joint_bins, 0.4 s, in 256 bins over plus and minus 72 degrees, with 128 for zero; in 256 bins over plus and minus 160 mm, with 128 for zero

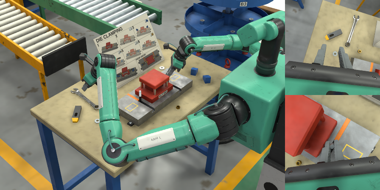R joints 69 41 -71 110 -115 76 26, 612 -116 98, 34 29 -89, 64 -77 0, 10. L joints 61 47 -36 102 -130 97 38, 695 359 245, 57 6 -82, 10 -99 0, 32. Torso joints 656. Base. Camera -400 1186 1245, 53 -58 -62, -74 -67 -1

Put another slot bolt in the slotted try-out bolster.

130 128 126 127 129 127 128 0 128 128 128 128 128 128 128 75 127 128 128 128
